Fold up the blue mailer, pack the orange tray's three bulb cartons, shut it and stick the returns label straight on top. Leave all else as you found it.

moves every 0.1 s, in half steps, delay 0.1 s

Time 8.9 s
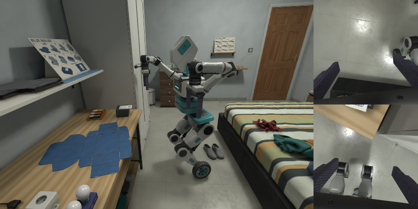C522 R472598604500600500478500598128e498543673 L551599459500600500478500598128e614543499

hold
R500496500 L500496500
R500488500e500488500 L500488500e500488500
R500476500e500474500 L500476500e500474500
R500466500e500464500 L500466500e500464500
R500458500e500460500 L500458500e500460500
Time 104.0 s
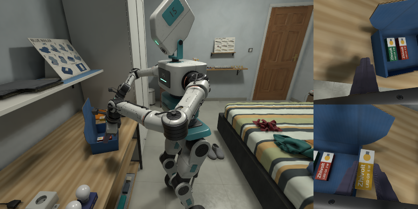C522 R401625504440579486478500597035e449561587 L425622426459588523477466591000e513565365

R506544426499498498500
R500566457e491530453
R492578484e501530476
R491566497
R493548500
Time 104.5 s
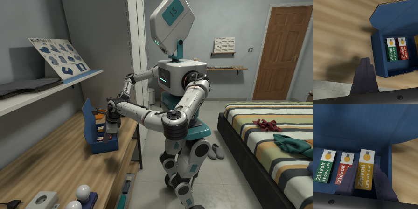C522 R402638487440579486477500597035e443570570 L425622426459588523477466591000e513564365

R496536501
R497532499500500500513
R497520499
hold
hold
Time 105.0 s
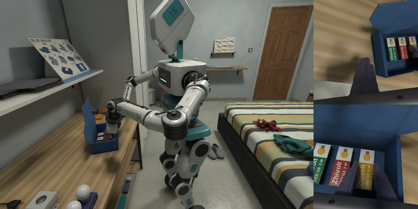C522 R401648487440579486477500597035e445575569 L425622426459588523477466591000e513564365

R500498500
hold
hold
R511466502 L487494494489504509500
R523432506500500500493e494468513 L475490488479508519500
R534422508e493462514 L471488486477508523500
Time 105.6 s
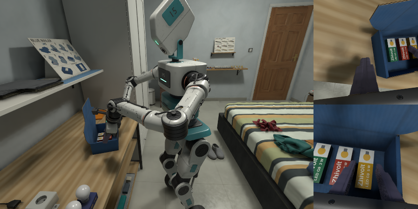C522 R401645487440579486477500597048e444574570 L424622425457588521479468592000e513564365

R539428515500500500486 L470490484478508522500
R542442534501500497500 L471490486478508522500e496492501
R539462558502502496500 L471486486477508523500e497492499
R525494570503502493500 L472486487477508523500
R505520569502500492500 L468490488478506522500
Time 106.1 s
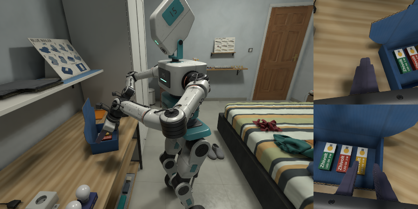C522 R412628496441580486477500597034e446565579 L416619421440580507492486599000e511563366

R483540540 L456490488482504517500
R469550508 L445492489486504512500
R466552492 L427496491493504507500
R470548491500500500466e492512481 L422498494
R477534494 L448498498
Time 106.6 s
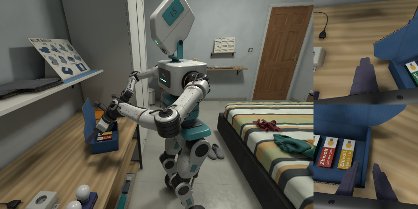C522 R408638504444582487477500597034e450567586 L402616418430571499498500600000e506564370

R483520497 L483498499
hold
R500502500
hold
hold
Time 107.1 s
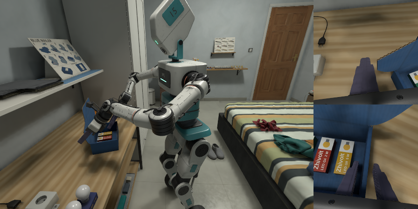C522 R404644503444582487477500597034e449568584 L395616418429571499498500600000e502564373

R500500500
hold
hold
L507500517
L516500531
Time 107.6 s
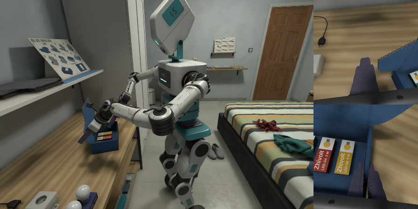C522 R404644503444582486477500597009e449569584 L395616418429571499498500600000e502564372

L524500529
L532500522e505500497
L537500526500500500500e505500497
L540502535e503502498
L540502553
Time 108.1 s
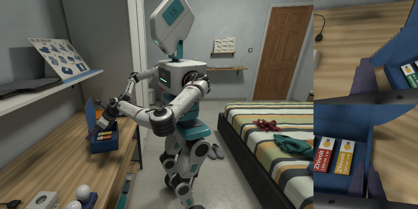C522 R404644503444582487478500597009e449568584 L404616425429570498497501600000e503565372

L533500564
L518490570
L501480569
L482480567
L468488564e452494551
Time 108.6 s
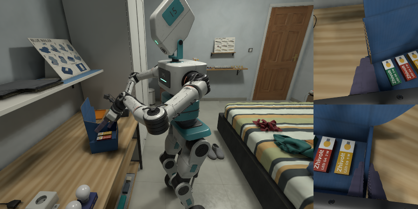C522 R404644503444582486478501598009e449568584 L409613442429571498498500600000e497567378

L458490552e457492550
L452486539e465494545
L447488528e471490539
L444494521
L442498510
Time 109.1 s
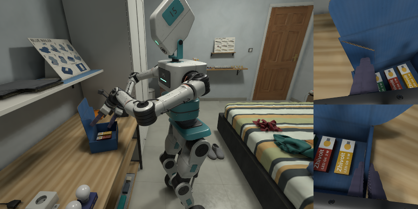C522 R404644503444582487478501598009e449568584 L396611454430571498498500600000e486565391

L443498502
R500500500500498500500 L466500496
L489500498
hold
hold
hold
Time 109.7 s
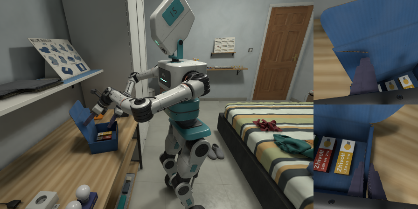C522 R404644503444582488478500598009e449568584 L387610454429571499498500600000e482564397

hold
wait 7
L543504496
L585506491
L600504481e539506440
R502500499500500500517 L598506471500498500510e544502440
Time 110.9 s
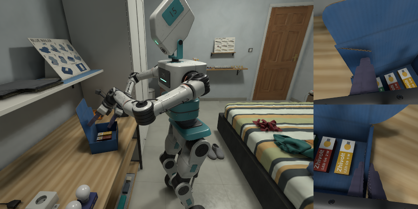C522 R404644503444582487478500597009e449568584 L396611453429571499498500600000e486566392

L595514466501498497506
R499500498 L590524469501496494520
L573542483501486487500
L555560497501476480524
L540570507502474477500e479524533
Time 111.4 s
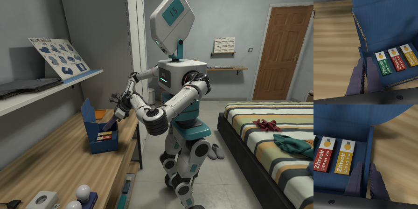C522 R404644503444582487478500597026e449568584 L420616446432573496493499600005e496569380

R503494501 L528574506501478480500
R519470504 L499568498501488487500
R537446509 L474562493
R544436512 L466554492
R536436514500498500493 L468548492500500500466
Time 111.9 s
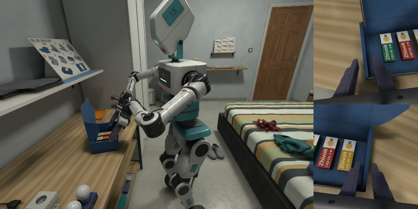C522 R408637504444582487478500597026e450566586 L423635446444582487477500597034e493576387

R495448525499492506500 L475534495
R451462538497488509486 L484522498
R429470545495486511500 L493510500
R427470546496486512482
R428468543496486512500 L499502498
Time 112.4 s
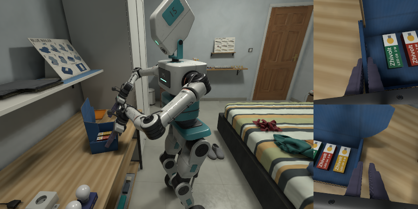C522 R404624512441578481470501595012e457559598 L418643445444582487477500597009e493580389

R428468541496484512495
R422474528497486509500e517482518
R417480509497492507500e492490496
R416490486499496506500e469500472
R425496473e458504458
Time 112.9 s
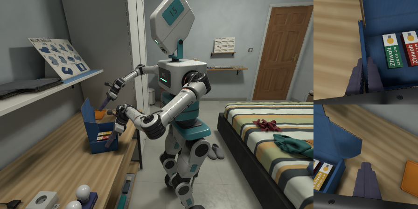C522 R383616521437572471458500591000e463555604 L418643445444582487478500597009e493580389

R455500479500500500500e470500469
R486500493
hold
hold
hold
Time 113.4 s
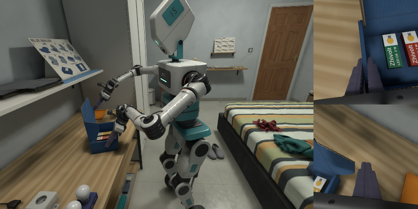C522 R372616517436571470457500590000e457555598 L418643445444582487478500597009e493580389

hold
R514502488
R527502479
R535500484
R539500493
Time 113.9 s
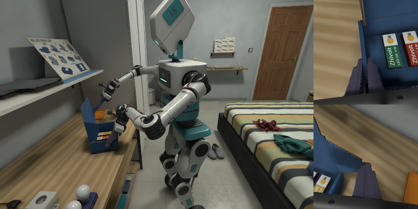C522 R376616514436571470458500591000e457555598 L418643445444582487477500597009e493580389

R545500492
R550500486
R558500471
R558500457
R547490445
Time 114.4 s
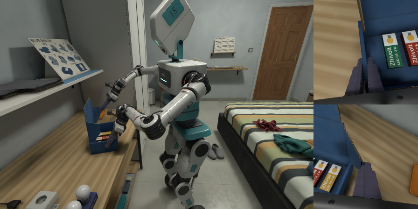C522 R389616511436571471458499591000e459556601 L418643444445582486476500597009e493580389

R533480437 L501502504
R515482432e460498450
R498488429
R484490436
R474488443
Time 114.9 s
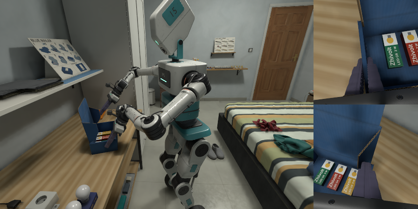C522 R394613494436571470458500591000e450557589 L418643444444582487476499597009e494580389

R465490451
R458492456
R452496465
R451498473
R469502487e491492479
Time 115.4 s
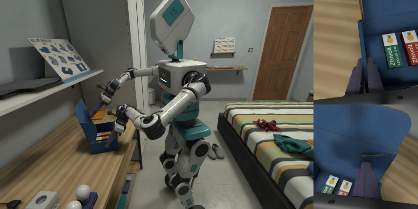C522 R383611482436571470458500591000e443558576 L418643445444582486476500597009e493580389

R491502497e498494497
hold
R498502501
hold
hold
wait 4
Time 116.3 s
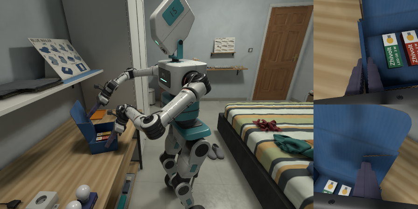C522 R381611481436571470457500591000e442557574 L418643445444582486476500597009e493580389

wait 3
R537504526
R573506552500498500500
R580504569
R569502574500498500510
R554494563507494503507e538482561
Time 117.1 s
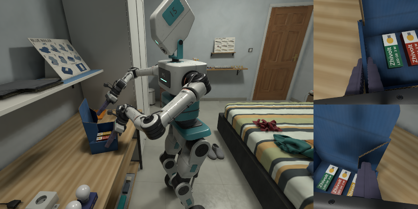C522 R395611492436571469457500590000e447558585 L418643445444582487477500597009e493580389

R539482541513488506512
R520476516522484507500
R507476496526480509520
R499474484528478510500 L499502498500500500500
R496472479528478510509
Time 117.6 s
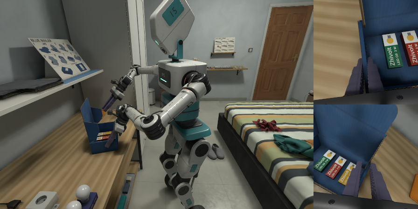C522 R402606499435571472445482581020e452553593 L418643445444582487477500597009e493580389

R494470477528478513500
R494470477528476513508
R494470477527476511500
R494470477527478511508
R495468474527478511500
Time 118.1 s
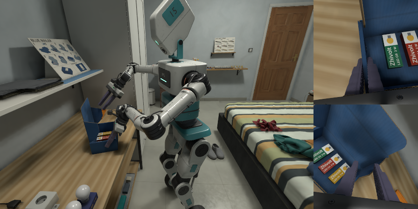C522 R400597492433570476432456559045e446548584 L418643445444582487477500597009e493580389

R495468474527478511508
R494468477528478513500e487466470
R494470477528478513508
R494470477527478511500
R495470474527476511508
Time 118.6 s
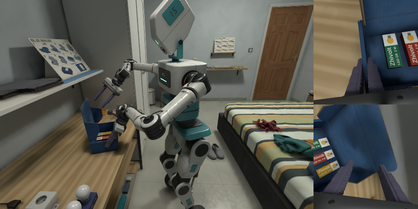C522 R399589486430569480429436529061e442540575 L418643445444582487477500597009e493580389

R493468476525476512500
R494470477527478511508
R491474479527478511500
R486482478525478512503
R473498477518484509500
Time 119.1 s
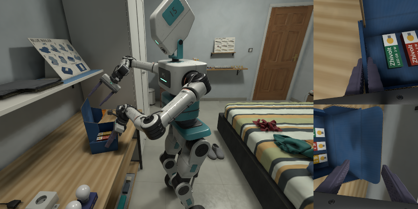C522 R397581479427566481434425496080e441533567 L418643445444582487477500597009e493580389

R459514474513490506500e494498473
R446534476507494503500e492512474
R442544481e491526479
R463534491e494520492
hold
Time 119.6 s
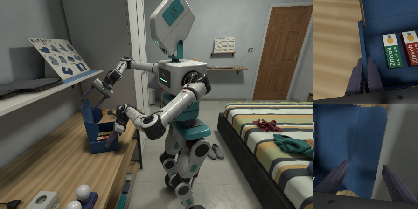C522 R384588474426565482437424484080e439534561 L418643445444582487477500597009e493580389

R498500501
hold
R501502502500500500471
R506508501499500503500
R511516502499500503460
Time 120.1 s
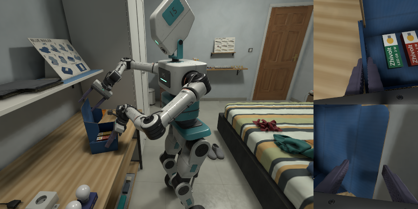C522 R384588474426564482438423485080e438535561 L418643445444582487477500597009e493580389

R514520503499500503460
R512518504499500506460
R509518503499500503460
R504524502502500496460
R498522501504500495490
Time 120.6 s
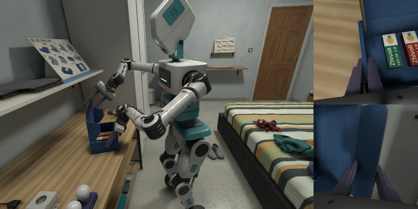C522 R387590474422560480442420486042e438537562 L418643445444582487477500597009e493580389

R498520501502500496490
R496508501500500500492
R497496499501500502495
hold
R496494498499500503500
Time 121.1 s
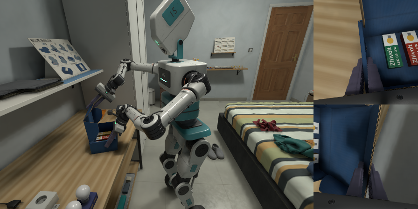C522 R388593474425563481439422485003e438538561 L417643445443581487477499597009e493580389

R496492501
R494492502497500507500
R491500501497500517500
R488506501493500529500
R478510496492502534500
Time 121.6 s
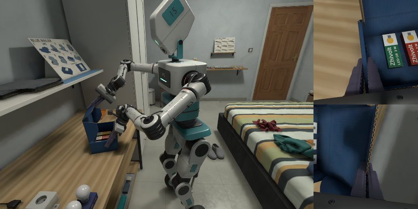C522 R387594474421557480444418486002e438539561 L417643445443581487477500597009e493580389

R464512493493502533500
R455516489494502531500e494534477
R452522489494502531500e495536474 Le500500500
R455528489494502531500
R458532492494502528500
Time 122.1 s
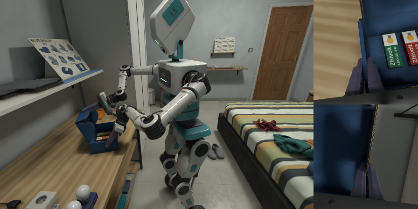C522 R376598472407528476473404494002e437549558 L418643445444582487477500597009e493580389

R458536492495502525500
R462536494494502523500
R478528496497502514500
R493516500
hold
